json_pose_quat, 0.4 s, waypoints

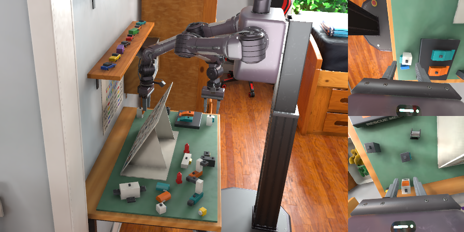R 570 -113 75, 0 0 -100, 6 100 0, 40. L 232 -135 91, 0 0 -100, 100 -1 0, 51. Base. Camera 94 1689 954, 16 -88 -45, -98 -20 4
{"right": {"position": [0.570, -0.113, 0.075], "rotation": [0.001, -0.032, -1.000, 0.000], "gripper": 0.040}, "left": {"position": [0.232, -0.135, 0.091], "rotation": [0.000, 0.712, 0.703, 0.000], "gripper": 0.051}, "base": [0.000, 0.000, 0.000]}

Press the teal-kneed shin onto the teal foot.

{"right": {"rotation": [0.001, -0.031, -1.000, 0.000]}, "left": {"position": [0.230, -0.132, 0.055], "rotation": [-0.001, 0.716, 0.698, 0.000]}}
